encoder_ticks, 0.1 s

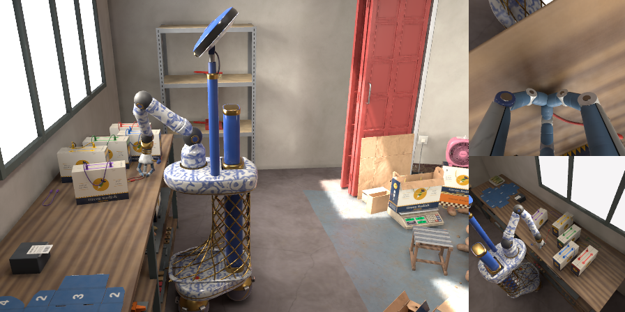R joints -18 44 -50 138 84 40 -134, 360 -113 6, 12 10 -99, 84 53 16, 0, tips 0 -6 134, 4 4 133, -8 5 134. Torso joints 572. Base. Camera -29 2241 1039, -6 -93 -36, -100 7 -1
1844,2544,1482,3618,3007,2500,520,0,0,-6,134,4,4,133,-8,5,134,572,0,0,2048

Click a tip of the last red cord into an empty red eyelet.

1843,2545,1482,3618,3006,2500,522,0,0,2,128,-3,-2,126,2,-2,126,572,0,0,2048
